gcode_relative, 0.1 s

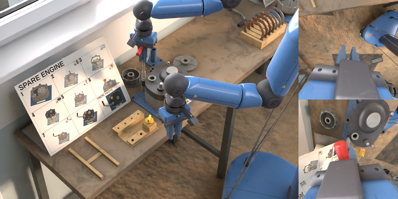R 636 19 213, 0 0 -100, -100 7 0, 10. L 441 355 187, 0 0 -100, -74 -67 0, 19. Base. Camera 244 1430 1402, 18 -70 -70, -97 -25 0

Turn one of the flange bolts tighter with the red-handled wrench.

T1 G91 G1 X-11.9 Y2.8 Z8.0 A-0.3 B0.0 C5.2 S0.0
